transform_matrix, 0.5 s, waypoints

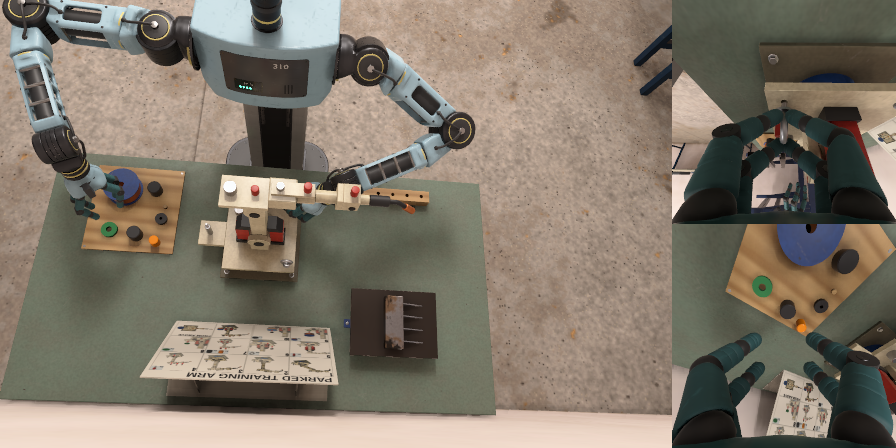R 392 -379 191, 21 15 -97, -57 82 1, 45, tips 19 -31 131, 19 31 131, -19 30 131, -19 -30 131. L 327 81 109, 0 -60 -80, 100 0 0, 1, tips 18 9 129, 19 -8 129, -19 -5 130, -19 4 130. Base. Camera 797 96 1325, -33 9 -94, -5 99 11
right matrix: -0.793 -0.571 0.211 0.392 -0.550 0.821 0.154 -0.379 -0.261 0.006 -0.965 0.191; gripper: 0.045; thumb: 0.019 -0.031 0.131; index: 0.019 0.031 0.131; middle: -0.019 0.030 0.131; ring: -0.019 -0.030 0.131
left matrix: -0.004 1.000 0.001 0.327 0.800 0.004 -0.600 0.081 -0.600 -0.002 -0.800 0.109; gripper: 0.001; thumb: 0.018 0.009 0.129; index: 0.019 -0.008 0.129; middle: -0.019 -0.005 0.130; ring: -0.019 0.004 0.130
base: 0.000 0.000 0.000

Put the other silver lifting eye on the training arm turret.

right index: 0.019 0.030 0.131; middle: -0.019 0.031 0.131; ring: -0.019 -0.031 0.131
left matrix: -0.017 1.000 -0.015 0.327 0.793 0.004 -0.609 0.081 -0.609 -0.022 -0.793 0.103; gripper: 0.000; thumb: 0.017 -0.005 0.122; index: 0.020 0.014 0.116; middle: -0.018 0.007 0.124; ring: -0.018 -0.006 0.126
base: 0.000 0.001 0.000
